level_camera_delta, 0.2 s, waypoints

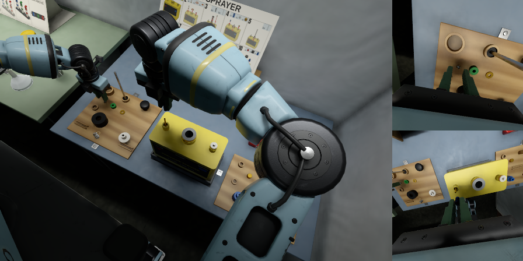R -58 460 324, 0 100 -1, 90 -1 -43, 12. L -362 725 538, 0 100 -1, 90 0 -43, 25. Base. Camera 769, 5 88 47, 100 -6 0

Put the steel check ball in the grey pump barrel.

R494533503501499501497 L500500500 B500499500
